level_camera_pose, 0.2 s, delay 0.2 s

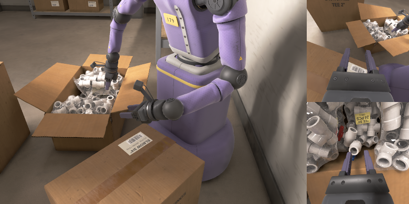R -248 646 1121, -25 97 2, 8 0 100, 30. L -90 478 654, -83 36 43, 46 1 89, 38. Camera 913, 0 56 83, 100 0 0
R438661530475597502508500600030 L478619414417536543546501589038

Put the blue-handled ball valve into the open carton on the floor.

R434641531476597502507500600034 L478619414417535543546501589038
